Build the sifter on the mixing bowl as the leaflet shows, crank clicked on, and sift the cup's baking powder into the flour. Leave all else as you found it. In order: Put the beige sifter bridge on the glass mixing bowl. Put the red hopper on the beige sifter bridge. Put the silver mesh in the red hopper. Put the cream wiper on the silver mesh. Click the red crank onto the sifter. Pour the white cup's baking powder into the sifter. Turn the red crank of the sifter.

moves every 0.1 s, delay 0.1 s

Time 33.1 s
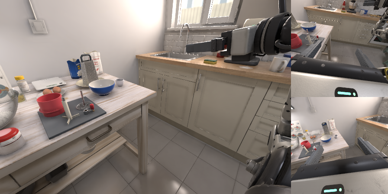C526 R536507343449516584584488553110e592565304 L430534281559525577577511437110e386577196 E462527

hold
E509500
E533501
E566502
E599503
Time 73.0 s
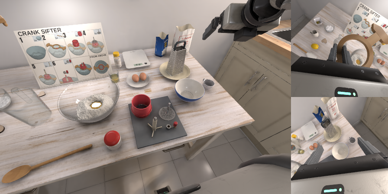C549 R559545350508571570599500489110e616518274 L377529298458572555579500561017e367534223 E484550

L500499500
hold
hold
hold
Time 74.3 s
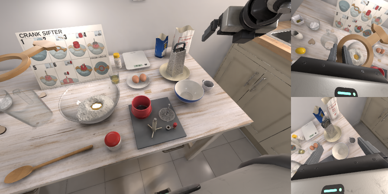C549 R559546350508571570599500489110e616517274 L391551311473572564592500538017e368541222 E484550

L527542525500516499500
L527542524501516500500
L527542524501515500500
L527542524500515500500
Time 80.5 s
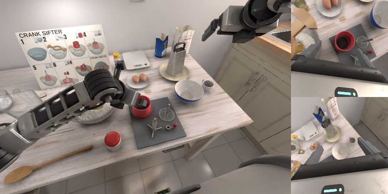C549 R559546350508571570599500489110e616517274 L483596325521584549592500460110e408572267 E484550

L508501497
L503500499500501499500
hold
hold
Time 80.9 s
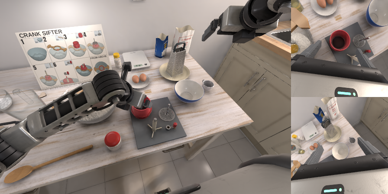C549 R559546350508571570599500489110e616517274 L486596324522585548591500459110e412572268 E484550

hold
L501504502
L503510505
L506518509
L508523513
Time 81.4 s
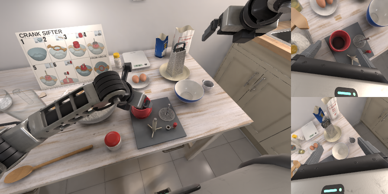C549 R559546350508571570599500489110e616517274 L487598325522585548591500459110e412573268 E484550

L508526513
L508526512500499500500
L506522510
L504517507500500500500
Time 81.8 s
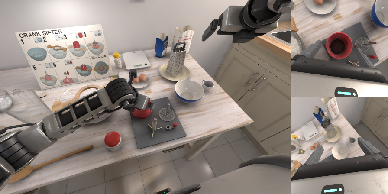C549 R559546350508571570599500489110e616517274 L490609330522585548591500459110e417575268 E484550

L501511503
L501506501
L500503501
hold
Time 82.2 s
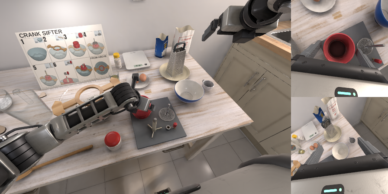C549 R559546350508571570599500489110e616517274 L491614332521585548591500459110e418577268 E484550

L500500500
L500500500500500500460
L500500500500500500460
L500500500500500500460
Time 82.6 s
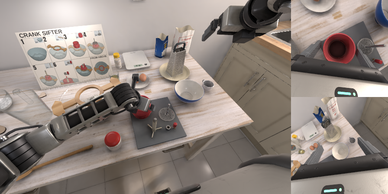C549 R559546350508571570599500489110e616517274 L491614332522585548591500459110e418577268 E484550

L500499500500500500490
L500499500500500500490
L500499500500500500490
hold
hold
L501500500
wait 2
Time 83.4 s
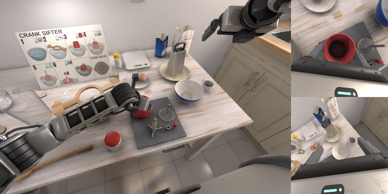C549 R559546350508571570599500489110e616517274 L491614332521585548591500459086e419577268 E484550

hold
L500496500
L499490500
L498480500
L495471500500499500500
